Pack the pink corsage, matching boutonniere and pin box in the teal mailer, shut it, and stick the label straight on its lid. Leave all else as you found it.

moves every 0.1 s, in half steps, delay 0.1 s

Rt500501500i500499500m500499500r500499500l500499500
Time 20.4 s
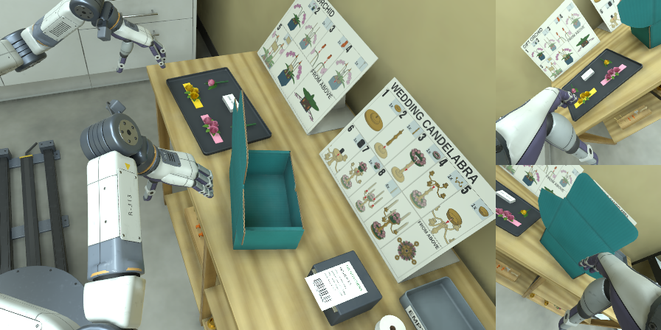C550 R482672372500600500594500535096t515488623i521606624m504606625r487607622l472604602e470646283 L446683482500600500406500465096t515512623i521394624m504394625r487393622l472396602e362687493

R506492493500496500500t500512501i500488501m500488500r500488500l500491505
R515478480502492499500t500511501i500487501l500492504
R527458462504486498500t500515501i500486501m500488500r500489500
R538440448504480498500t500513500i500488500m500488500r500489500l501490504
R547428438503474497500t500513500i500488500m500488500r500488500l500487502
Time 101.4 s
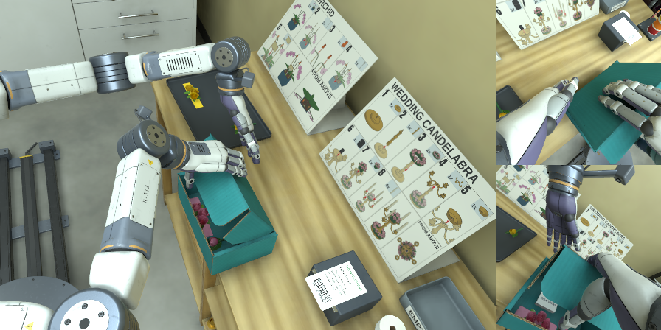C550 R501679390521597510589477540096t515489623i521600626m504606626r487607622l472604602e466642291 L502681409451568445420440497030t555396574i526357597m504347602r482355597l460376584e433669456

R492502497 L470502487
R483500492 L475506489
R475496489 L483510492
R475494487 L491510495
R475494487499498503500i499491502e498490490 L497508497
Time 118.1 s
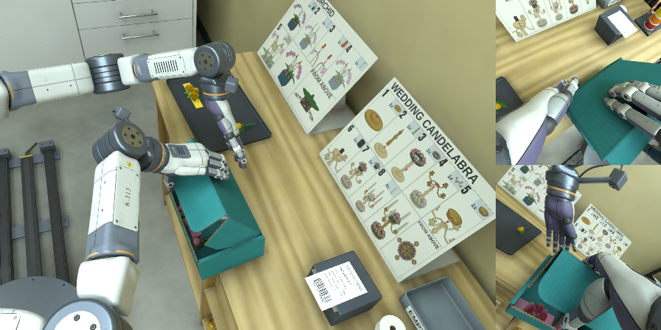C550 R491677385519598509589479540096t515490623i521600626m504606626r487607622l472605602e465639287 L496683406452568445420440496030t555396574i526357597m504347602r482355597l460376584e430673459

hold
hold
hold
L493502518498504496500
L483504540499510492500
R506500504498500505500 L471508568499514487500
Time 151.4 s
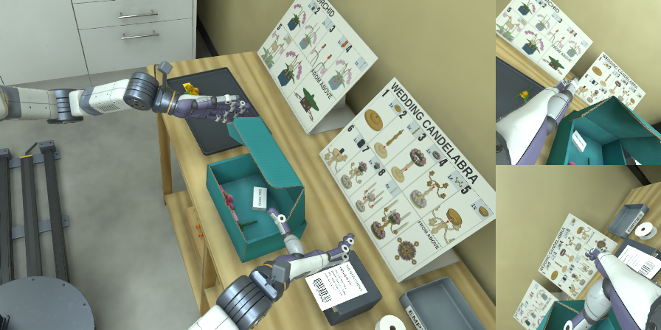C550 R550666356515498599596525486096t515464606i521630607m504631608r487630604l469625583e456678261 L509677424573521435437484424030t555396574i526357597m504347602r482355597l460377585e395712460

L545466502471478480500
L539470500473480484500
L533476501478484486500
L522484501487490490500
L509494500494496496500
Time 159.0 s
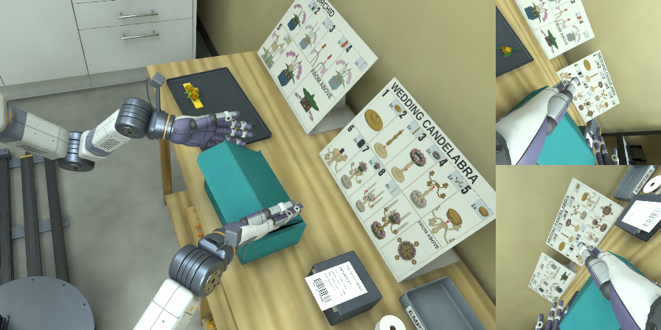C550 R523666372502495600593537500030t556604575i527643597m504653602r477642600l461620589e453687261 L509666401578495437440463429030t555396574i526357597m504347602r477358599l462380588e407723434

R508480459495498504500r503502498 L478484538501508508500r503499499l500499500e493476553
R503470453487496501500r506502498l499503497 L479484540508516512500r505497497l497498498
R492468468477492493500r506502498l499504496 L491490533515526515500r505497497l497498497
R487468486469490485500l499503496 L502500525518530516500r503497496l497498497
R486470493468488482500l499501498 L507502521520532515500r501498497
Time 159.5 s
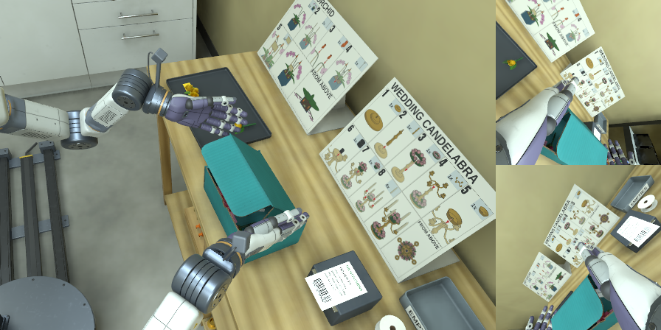C550 R523660363497510600594534500030t556604575i527643597m504653602r482644598l461623586e454677254 L505664410566509426434461436030t555396574i526357597m504347602r482355598l461378587e406713451

R484470494468488482500 L508504518520532515500r501498497
R482470495468488482500 L508502518520534515500r500498497
R482470495468488482500 L508502518520534515500
R483470497468488482500 L507502516520532515500
R483470497468488482500 L510504513520532515500l500499499
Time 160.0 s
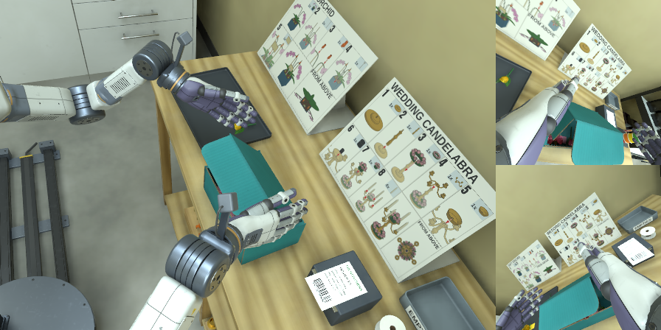C550 R518653362491538592598518502030t556604575i527643597m504653602r482644598l460623585e456665253 L506665414540530413422461451030t555396574i526357597m504347602r482357600l460378586e410700461

R482472499466488482500e510446507 L513506510520532515500r500497497
R484476503466488482500 L514510507520532515500l500499498
R486482513468488482500 L517514503520532515500l500498498
R486492524468488483500 L518516501521532517500r500498497
R489502534468490483500 L521516497521532517500r500499499l500499499
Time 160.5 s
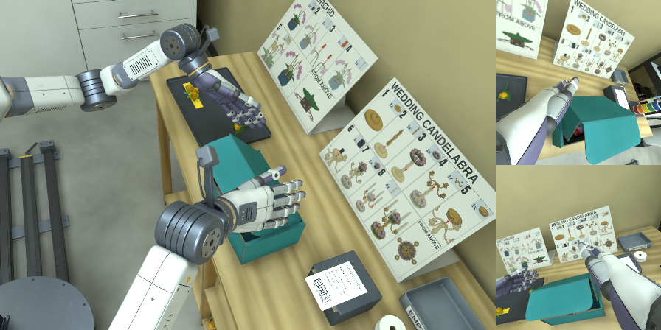C550 R514649363490562578600505509030t556604575i527643597m504653602r482644598l460623585e458655256 L508668416512547413416458466030t555396574i526357597m504347602r482355597l460377586e418691462

R487506541468490482500 L520516495520532515500r500500499l499499498
R487510545468488482500 L520516495520532515500r500501501
R488512547466488482500 L520516495520532515500
R488514547466490482500 L520516495520532515500l500499499
R488514547468490482500 L520518495520532515500
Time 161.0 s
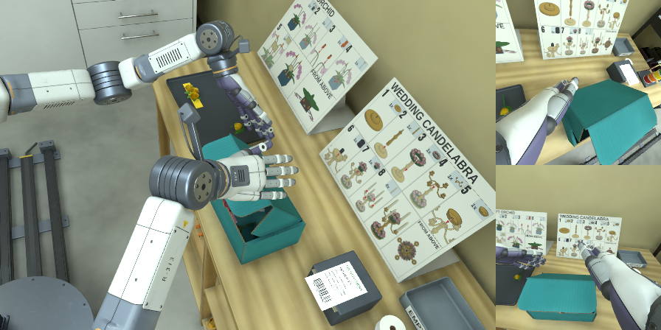C550 R511652373495584555598493519030t556604575i527643597m504653602r482644598l460623585e463647267 L512673415479561424415450483030t555396574i526357597m504347602r482355597l460378587e430678456

R488514547468488482500 L520518495520530515500l500498498
R488514547468488483500 L517516494520528515500l500498498
R488514547468490483500e504462562 L514514496516524512500
R487514550468490482500 L510510498512516508500
R487512550468488482500 L504506500506508504500
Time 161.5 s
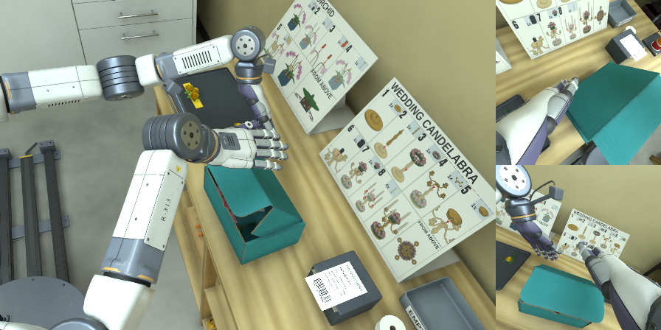C550 R509657385507596526593485533030t556604575i527643597m504653602r482644598l460623585e465637286 L515678415453568443420440495030t555396574i526357597m504347602r482355597l460376584e442662443

R487514545468488483500 L500500500l500501500
R491512535475492487500
R494508525483496490500 Ll500501501
hold
R499500503499498498500
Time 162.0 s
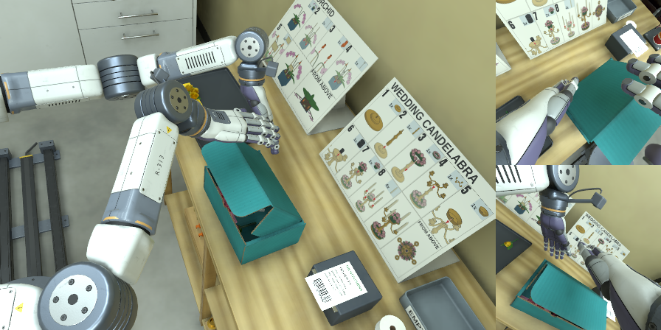C550 R507660392515599507589483542030t556604575i527643597m504653602r482644598l460623585e464633297 L515678415452568445420440496030t555396574i526357597m504347602r482355597l460377584e443661442

hold
hold
Rt501499500i500500501
Rt516486508i499493508m500495504r500499501
Rt523459526i497485515m500484513r502492508l501498503
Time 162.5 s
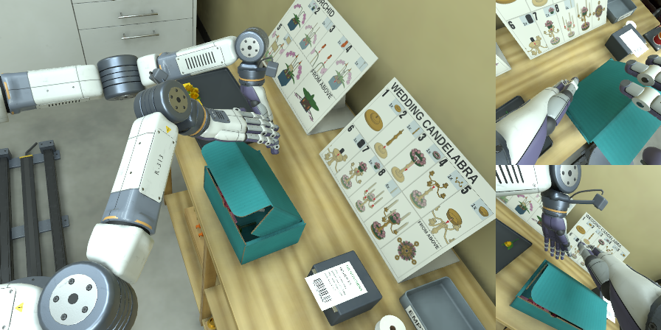C550 R507660392516598508589483542031t559602576i527642599m504652603r482644598l460623585e464633297 L515678415452568444420440496030t555396574i526357597m504347602r482355597l460377585e443662442

Rt507429542i495471522m500469519r503484514l504494507
Rt467410544i496471519m500466516r504473520l508488513
Rt445421527i497479512m500471511r503476515l510487513
Rt449450509i499488506m500482505r502484508l507490509
Rt474475498m500491502r502487504l504495504
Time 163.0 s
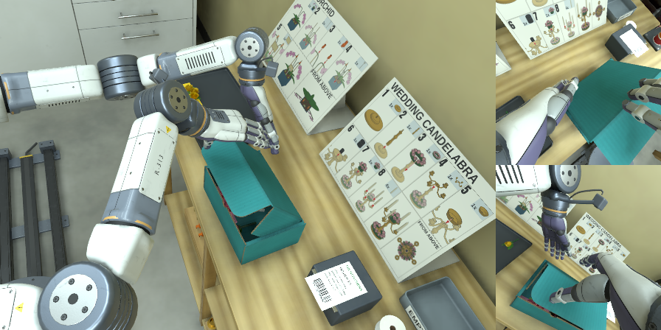C550 R507660392516598508589483542096t528498626i521608623m504610625r486615619l470609599e464633297 L515678415452568444420440496030t555396574i526357597m504347602r482355597l460377585e443662442

Rt488490497l502497503
R500506500t495496498l501497502 L497502499
R498522501501500497500 L492508497
R497540499t498499500 L489514496
R496552500503500497500 L488516497
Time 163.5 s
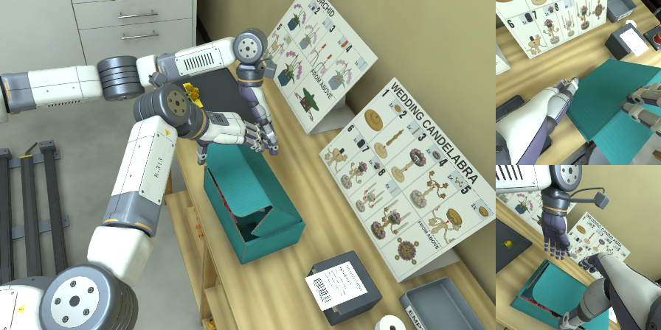C550 R507662392517598508589481542096t516488623i521606624m504607625r488607621l471605602e464634297 L514679415452568445420440495030t555396574i526357597m504347602r482355597l460377585e442663443

R495558498502500495500e506524489 L487514495
R492554497 L483514492500498500500
R492546497 L483512492
R492538497
R500534500
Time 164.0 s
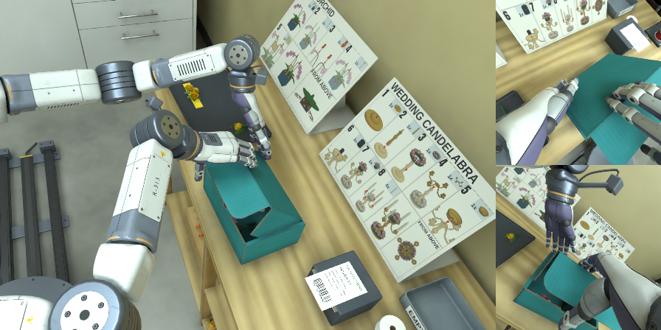C550 R505675392519598509588479542096t515488623i521606624m504607625r488607621l472605602e466640294 L511682413453568444420440495030t555396574i526357597m504346602r483354596l460377585e439669446

R513528505498498505500 Lr500501501
R523524512
R523520512503500497500 Lr500502502
R518516507504502489500m499499500
R511512504t500503501
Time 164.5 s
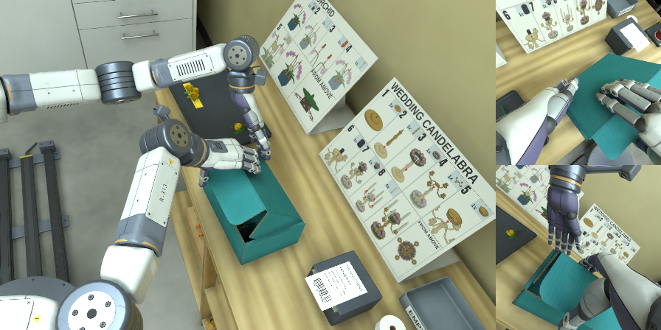C550 R509682394520598510588478542096t515485622i521606624m504607625r488607621l472605602e466645295 L511682413453568444420440495030t555396574i526357597m504346602r483355597l460377585e439669447

R505506502501500497500m499498500
Rt500504501
R500500500 Lr499502502
Rt500504501i499499500
Rt500504501m501498501
Lr500502503
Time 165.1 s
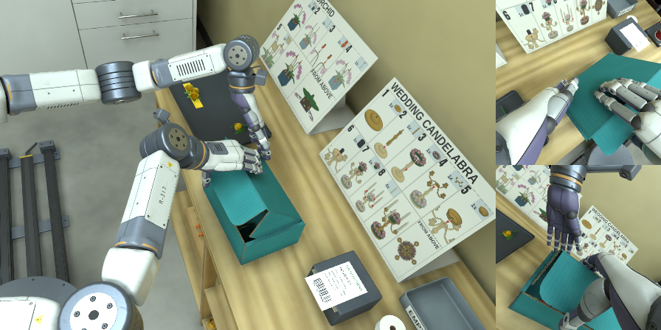C550 R510682394522597511587475542096t515487623i521606624m503607625r488607621l472605602e466646295 L511682413453568444420440495030t555396574i526357597m504346602r482355597l460377585e439669447

Ri500498500
hold
Ri500496502
Rt500503501i500495502 Lr500502502
R500502500t500504501i500493502 Lr500501501
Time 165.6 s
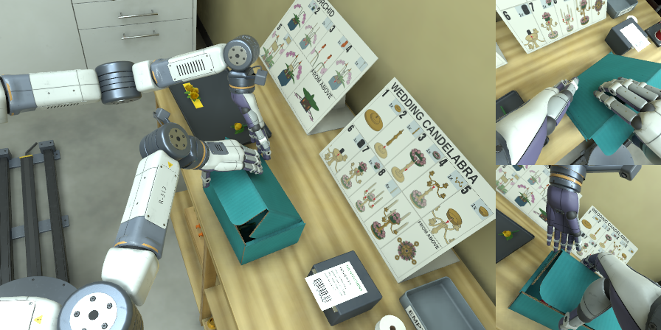C550 R510682394522597511587475542096t515488623i521606624m504607625r488607621l472605602e466646295 L511682413453569444420441495030t555396574i526357597m504346602r482355597l460377585e439669447

Ri500492502
Rt501505501i500492502 Lr500502502
Ri500491503
Ri500490503
Ri500489503
Rt500503500m501497500
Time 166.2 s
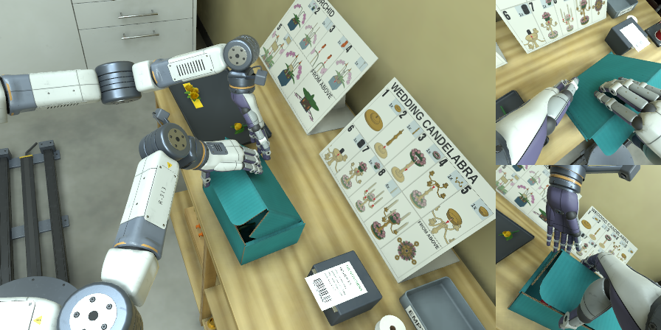C550 R509682394523597511587475542096t516489623i521605625m504607625r488607621l472605602e466646295 L511682413453568444420440495030t555396574i526357597m504346602r482355597l460377585e439669447

Ri500488502
hold
Rt500503501i500488503
Ri500488503m500499500
Rt499504501
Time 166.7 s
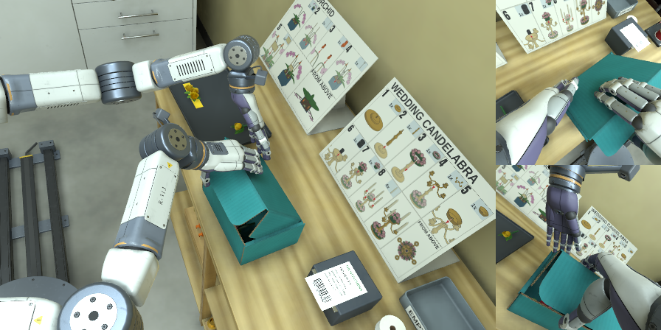C550 R510682394523597511587475542096t516488622i521603625m505605625r488607621l472605602e466646295 L511682413453568444420440495030t555396574i526357597m504346602r482355598l460377585e439669447

hold
Rm499500501
hold
hold
hold
Lr500501501
hold
Rm500500499
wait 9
Lr500500501
hold
hold
hold
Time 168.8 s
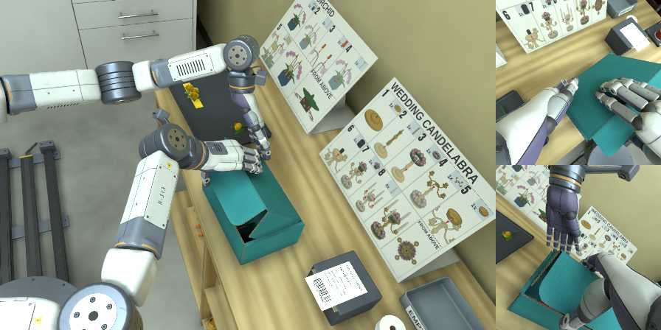C550 R510682394523597511587474542096t515489622i521603625m504606625r488607621l472605602e466646295 L511682413453568444420440495030t555396574i526357597m504346602r482355597l460377585e439669447

R511512504t499504501
R519520509500500500500t499506502i500487503m500499501r500499500l500499501
R522528510502500495500e501510506
R522530510503500492500t499509502i500485503m500497500r500496500l501497502 Lr500501501
R519526509503500492500t499509502
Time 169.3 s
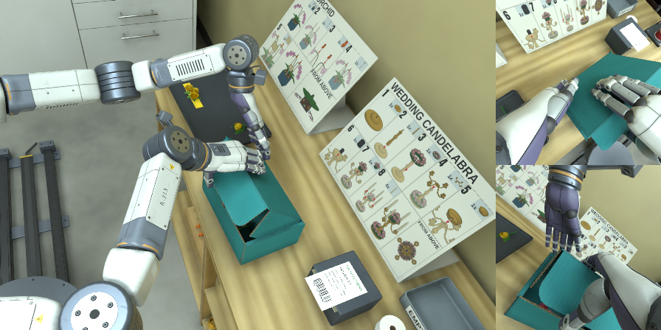C550 R513685395527595513586470541096t515488622i521602625m504605626r488606621l471604602e467648296 L511682413453568444420440495030t555396574i526357597m504346602r482354597l460377585e439669447

R517524508502500495500t500509503i500493502m500496500r500495500l500497502 Lr500501501
R517520508501500497500t500509502i500497501m500501500r500494500l500495502 Lr500501501
R517520508t501514503i500495501m500499501l500496502 Lr500500499
R514516507497500503500t501524502i499489502m500496501
R513512505497500508500t502533500i499481502m500491500r500494501
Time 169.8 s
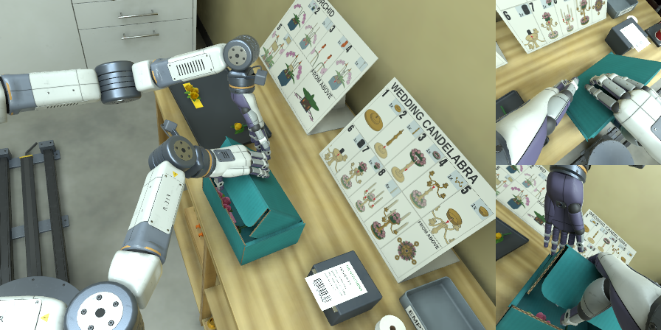C550 R516689397531594515585465541091t514496625i521600626m504603626r488599621l472598605e467651297 L511682413453569444420441494030t555396574i526357597m504346602r482356599l460377585e439669447

R508510503495500509500t502532498i499477502m500491500r500493501 Lr500499498
R505514502495500509500t502527497i500476501m500491500r500491501l500499501 Lr500499497
R500518500t501525493i500471498m500484499r500492501l500494502 Lr500499497
R497518497t500517494i500475497m500484498r500497500l500485503 Lr500498496
Rt499503498i500485498m500489499r500499500l500485502 Lr500497494
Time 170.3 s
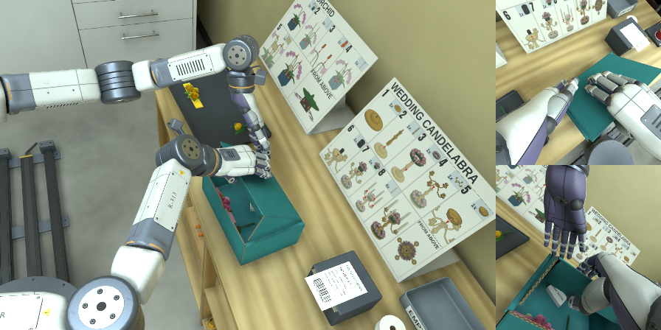C550 R518690398528595514586469541041t516530623i521585627m504587625r488589622l472593608e467651299 L511682413453568444420440495030t555396574i526357597m504346602r482356600l460377585e439669447

Rt498494501i500491499m500499500 Lr500496493
Rt498489502i500494500m500502501 Lr500499497
Lr500500499
Rt499496501i500495500
Rt499499500i500495500m500501500 Lr500499499
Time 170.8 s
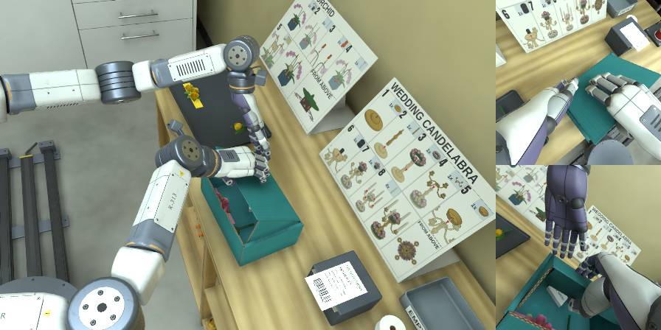C550 R518690398528595513586469541051t515520624i521585626m504586625r488589622l472580609e467651299 L511682413453568444420440495030t555396574i526357597m504346602r483356599l460377585e439669447

Rt499499500i500496500 L503502501r499498497
hold
Rm500499500r500501500 Lr499498497
Rt500501500i500496500 Lr500498497
hold
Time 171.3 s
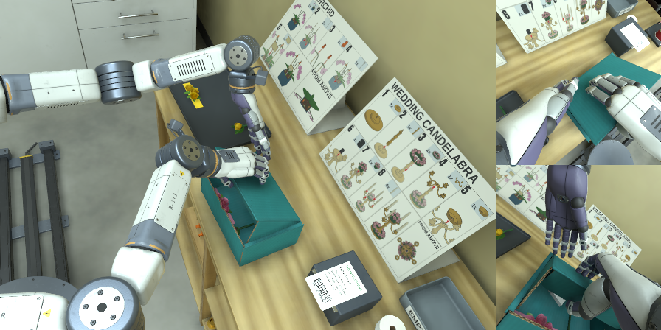C550 R518691398527595513586470541056t514515624i521585626m504587625r488589622l472581609e467651299 L511682413453568444420440495030t555396574i526357597m504346602r482357600l460377585e439669446

Rt500501500 Lr500498496
Rr500501500 Lr500497495
R494504496497500503500t500501500i500498500 L504494500r500497495
R486506489495498509500t500501500i500500501m500499500r500499500 L510478502r500497494
R477510484493498514500t500498500i500501500m500502500r500502500l500502500 L512466503r500500499
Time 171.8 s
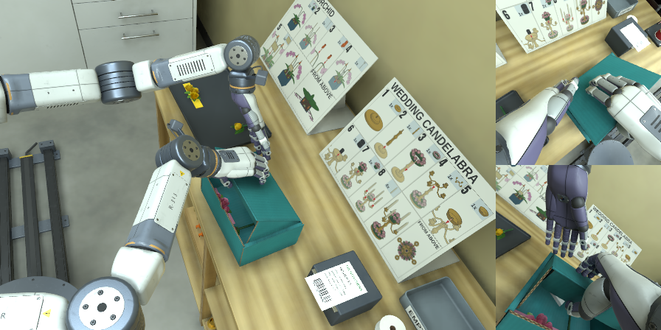C550 R517691397526596512586471542059t515513624i521587625m504588625r488591622l472581609e467651298 L511682413453568444420440495030t555396574i526357597m504346602r483357600l460377585e440667446

R477514482490498522500t500497500i500502500m500503500r500504500l500505500 L511464504500498500500
R481520487486498528500t500487500i500507500m500508500r500510500l500513499 L508474503
R490524491483500532500t500479499i500514499m500514499r500514500l500517496 L505488502r500500499
R493526494483500532500t501481498i500512498m500513499r500509500 Lr499496495
R499524498485500526500t501486497i500509498m500511500r500502499l500508496e496496526
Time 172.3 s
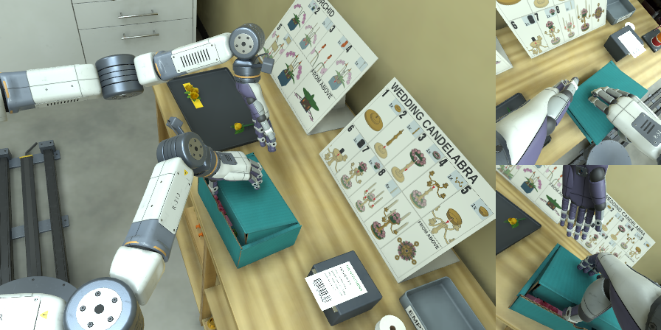C550 R511694394507600503589492544093t515494624i521602625m504603624r488603622l472596607e466650301 L513675414453568444420440494030t555396574i526357597m504346602r483360604l460377585e442662444

R500518500490500517500t500498499m500506500l500504498e497494523
Rt500503501i500498501m500505501
R499508498498500505500t500505502i500495502m500503501
R502510499498500505500m501502501
Rt500502501i500497501m501500501
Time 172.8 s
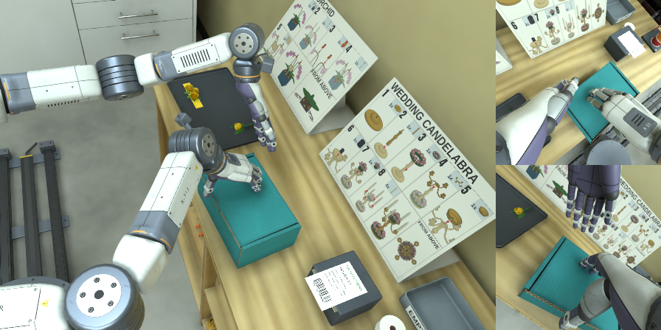C550 R510695393498600499590502545096t515490624i521605625m504609625r488602621l472600604e466649303 L513675414453568444420440494030t555396574i526357597m504346602r482358602l460377585e442663444

L503502501
Rm501499501
hold
Rm500498501 L503504503
Rm500497501
hold
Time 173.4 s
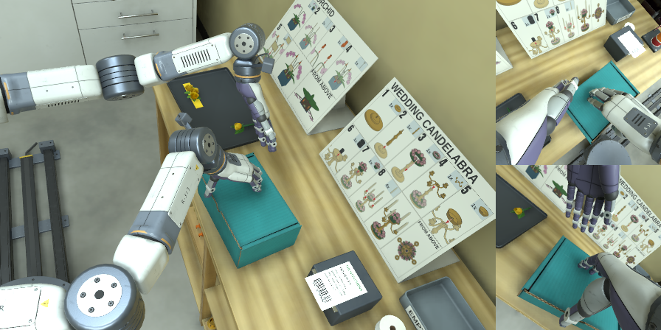C550 R511695393498600499590502544096t515492624i521601626m504608625r488602621l472601604e466649303 L513675414453568444420440494030t555396574i526357597m504346602r482358602l460377585e442663444

Rm500496501
hold
R500508500t500506500i500495500m500492501r500493500l500495502 L503502501499500498500
R499492498t500512500i500489500m500487501r500487500l500490504 L502504504499506494500
R502474495499500503500i500489500r500487500l500489504 L498508510501514488500
R514458472505500491500t500510500i500490500m500488500r500487500l500487502 L493510514503522481500
R526452447509500481500t500512500i500490500m500489500r500488500l500490500 L492512517503528477500
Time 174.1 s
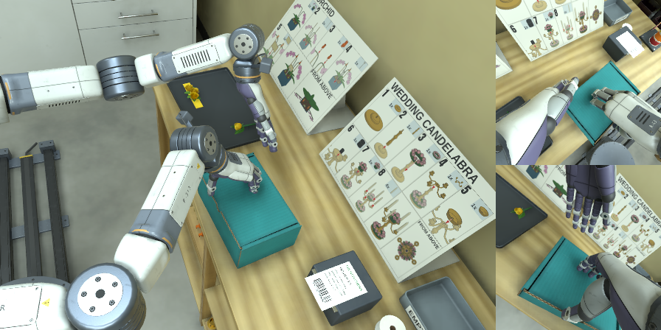C550 R511693393497600498590503544077t515502625i521591626m504597626r488591621l473589609e466648303 L513676415454570446417444498030t555396574i526357597m504346602r482358602l460377585e441664445

R536460425513502475500t500513500i500490500m500489500r500488500 L492514517502530475500
R542472413515502469500t500511500i500490500m500488500r500488500l500493499e496502392 L492516517502530475500
R545482410516502467500t500510500i500489500m500488500r500488500l500490500e490510389 L491516519502530475500
R543486411516502467500t500509500i500487500m500488500r500494500l500495500e483516394 L491516519503530472500
R541492411516502467500t500509500i500493500m500487500r500495500l500496500e479526404 L491516519503530472500
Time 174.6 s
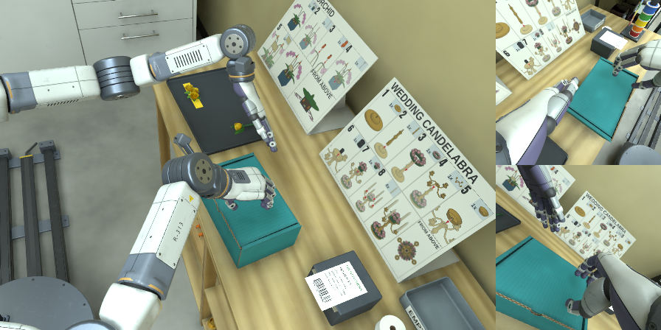C550 R522683373524597511587474542042t515519625i521575626m504578626r488571621l473572609e465648275 L511680420459582461409465522030t555396574i526357597m504346602r482358602l460377585e436670451

R543498411516502467500t500503500i500494500m500494500l500498500e474534407 L491516519502530475500
R543508411516502467500t500504500m500494500l500497500 L491516519502528475500
R545514410516502467500t500506499i500494499m500498499 L491516519502528475500
R543522411516502467500t500501499i500498499 L489514520502530475500
R544526412516502467500t500501500i500500499m500499500 L490516517502530475500r500497496
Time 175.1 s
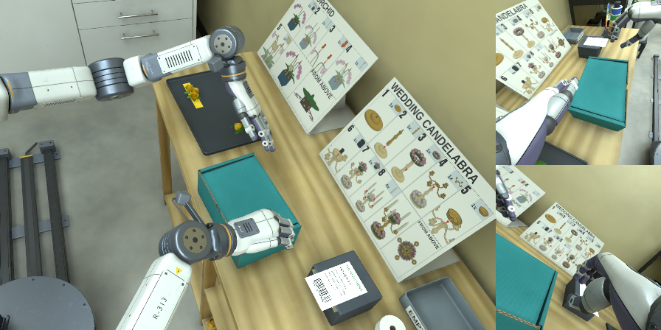C550 R533683352549585522577447535025t515527625i521566626m504568626r488568621l473569609e458657256 L510684426469591471411484543030t555396574i526357597m504346602r482358602l460377585e432675456

R543528415514502467500i500502500m500499500e457570447 L491516519502530475500
R541526420513502470500e461566461 L489518520502530475500
R531520438511502475500e466558473 L489516520502530475500
R521516458508502483500e476544485 L489516520504530474500
R513506479504500489500 L489516520504530474500
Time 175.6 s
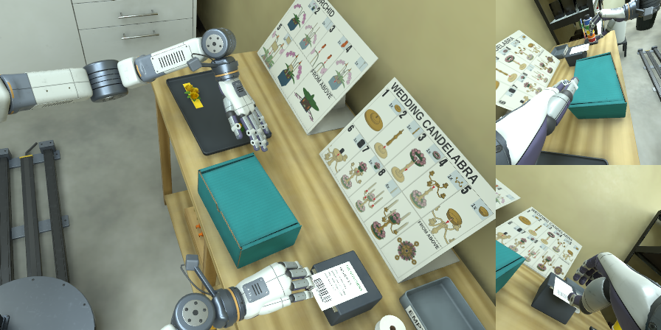C550 R545689331570565531559424526024t515528625i521566625m504566625r488568621l473569609e447675243 L507689431486597480427503568030t555396574i526357597m504346602r483358602l460377585e426681460

R504502494 L490518522502528475500
L490518522502530475500
L489516520502530475500
L489514516502524479500
L492510512502516484500
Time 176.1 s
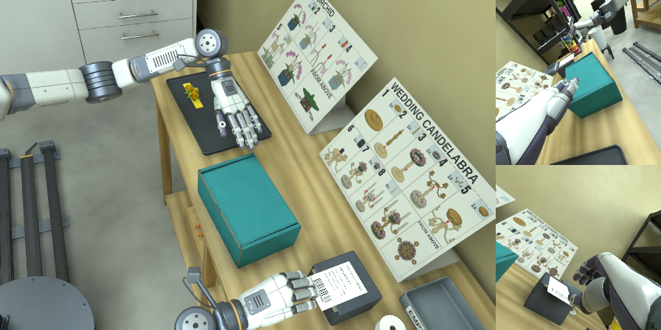C550 R545690329572562531557422525024t515528625i521566625m504566625r488568621l473569609e446677242 L505693437504599484449516585030t555396574i526357597m504346602r483358602l460377585e421685463

L496506506501510493500
hold
L502500499500500500500
hold
hold
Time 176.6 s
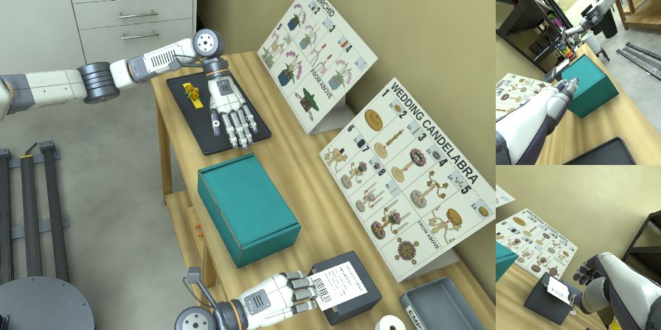C550 R545690329572562531557422525024t515528625i521566625m504566625r488568621l473569609e446677243 L505694438508598484455518587030t555396574i526357597m504346602r483358602l460377585e420685463

hold
hold
L497500499
L497498499
hold
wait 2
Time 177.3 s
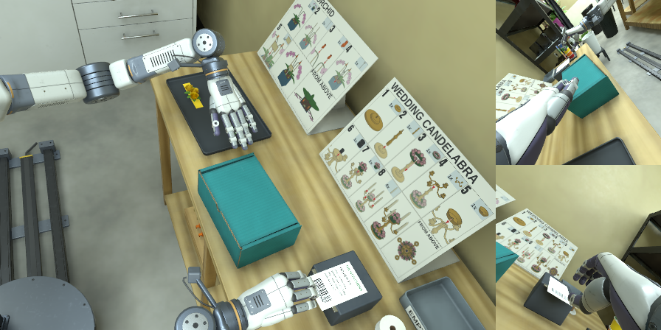C550 R545690329572562531557422525024t515528625i521566625m504566625r488568621l473569609e446677243 L504694438508598484455518587030t555396574i526357597m504346602r483358602l460377585e420685463

R506512499504502494500
R512526501509502485500
R515540504511500475500
R517544503511500471500
R516546502512502473500e461622564
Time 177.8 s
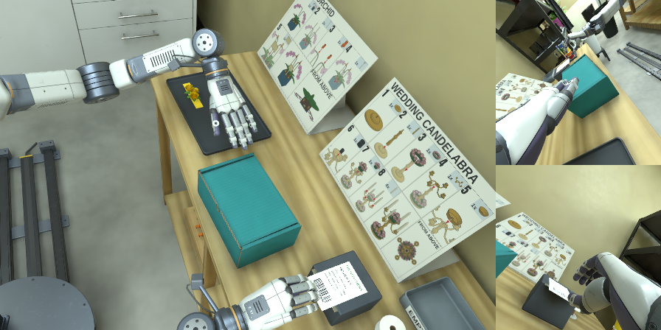C550 R548695330579551534547414520024t515528625i521566625m504566625r488568621l473569609e444688246 L505694438508598484455518587030t555396574i526357597m504346602r483358601l460377585e420685463

R517542499510502478500e467598563
R518538501507502482500e482560554
R524524509505500487500e505520540
R529512516t500506500i500496500m500495500r500496500l500495500
R531504515501500497500
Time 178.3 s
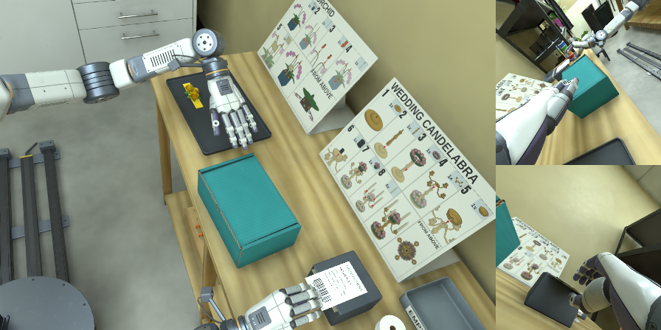C550 R554703331586535537533406514024t515528625i521566625m504566625r488567621l473569609e439708260 L505694438508598484455518587030t555396574i526357597m504346602r483358601l460377585e420685463

R527502512i500496500m500495500r500495500l500495500
R516502506t500505500i500495500m500495500r500495500l500494500
Rt500505500m500495500l500495500
Rt500505500i500495500m500495500r500495500l500494500
Rt500505500i500495500m500495500r500495500l500494500
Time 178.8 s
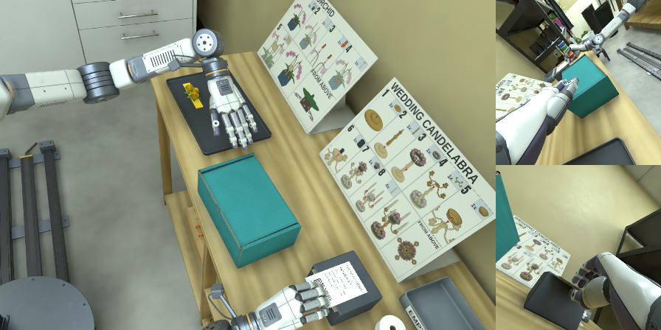C550 R558703333586535537532406513006t515537625i521559625m504557625r488560621l472559609e443705264 L505694438508598484455518587030t555396574i526357597m504346602r483358601l460377585e420685463

Rt500505500i500495500m500495500l500494500
R500500500t500505500i500495500m500495500r500495500
Ri500495500m500500499r500495500
Rt500506498i500498499m500498499r500494500l500497500
Rt501512495i500495498m500497498
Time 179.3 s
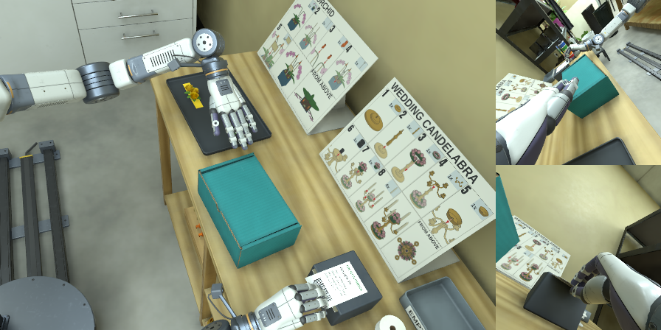C550 R558703333586535537532406513000t515540625i521554626m504555625r488553622l472553610e443705264 L504694438508598484455518587030t555396574i526357597m504346602r483358601l460377585e420685463

Rt501518493i499493496m500495498r500498499
R499500498t501516493i499492496r500497498
R494494496t501516494m501494498r500496498
R489488494i500492497r500497498
R483482492
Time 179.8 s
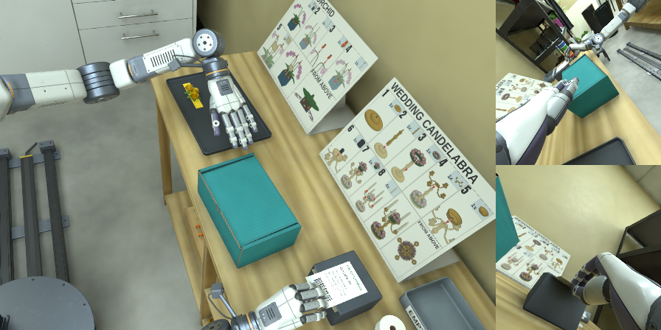C550 R558703333586535537532406514000t515542624i521554625m504554626r487553622l472551610e443706264 L505694438508598484455518587030t555396574i526357597m504346602r483358601l460377585e420685463

R480478489r501497499
R483472492i499491497m500494497r501499500
R483464492
R482452493
R479448492
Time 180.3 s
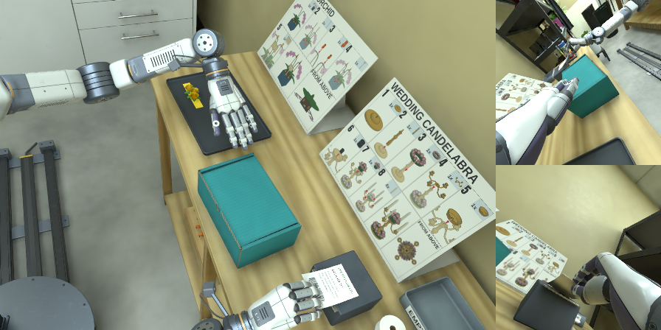C550 R553695331586535537532406513000t515543624i521554625m504554626r488550621l472551610e439707260 L505694438508598484455518587030t555396574i526357597m504346602r483358601l460377585e420685463

R477446493
R474448501
R468452517500498500500
R457460537501496502500e514466476
R446470561499494503500
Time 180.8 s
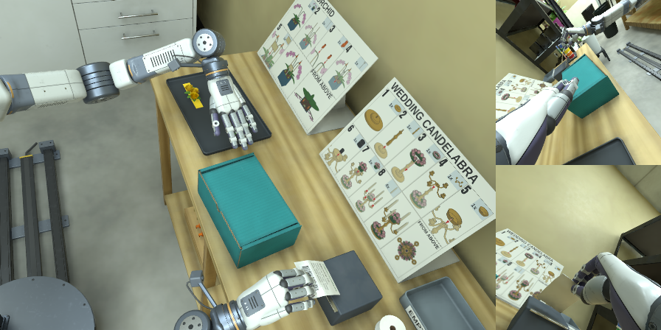C550 R545681334586535538532406514000t515543624i521554625m504554626r488550621l472551610e440700252 L505694438508598484455518587030t555396574i526357597m504346602r483358601l460377585e420685463

R442476576497494503500
R438480587499494503500
R441484590499496503500e524496533
R447492592499496503500e525500546
R452494594e523508557
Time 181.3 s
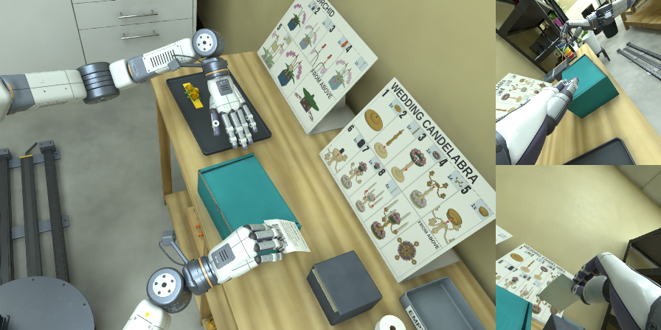C550 R530677355583538541534407516000t515543624i521554625m504554626r488550621l472551610e446698258 L505694438508598484455518587030t555396574i526357597m504346602r483358601l460377585e420685463

R455500599e521516572
R457502600e520518579
R460502597e515516579
R463502584e511514574
R472502565e506510558
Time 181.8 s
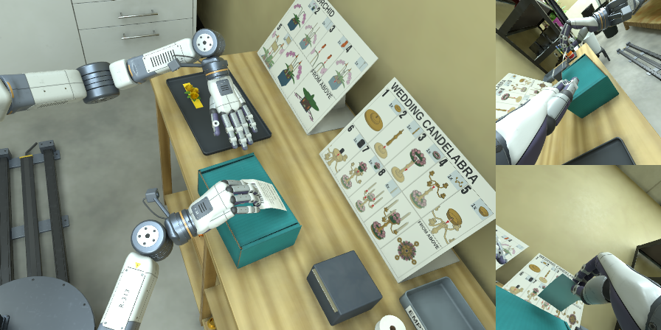C550 R519677378583538541534407517000t515543624i521554625m504554626r488550621l472551610e449702274 L505694438508598484455518587030t555396574i526357597m504346602r483358601l460377585e420685463

R481502541t501513495i499491496
R491500519
hold
hold
R495518498
